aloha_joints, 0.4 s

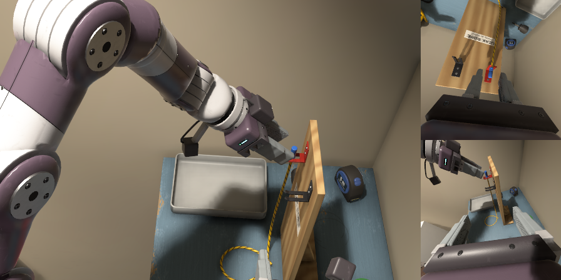R joints -17 -7 61 100 -52 -41 -152, 445 50 339, 51 70 -50, 79 -62 -6, 94. L joints 19 30 6 112 -84 -31 48, 559 243 334, 64 -31 -70, 44 90 0, 37. Torso joints 882. Camera 119 -171 1058, 37 52 -77, 84 -54 4
[0.336, 0.521, 0.098, 1.956, -1.473, -0.535, 0.839, 0.39, -0.296, -0.121, 1.061, 1.742, -0.916, -0.717, -2.656, 1.00, 0.882]

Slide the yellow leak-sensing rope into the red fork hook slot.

[0.473, 0.373, 0.097, 2.110, -1.590, -0.608, 0.839, 0.39, -0.295, -0.118, 1.059, 1.739, -0.918, -0.716, -2.654, 1.00, 0.882]
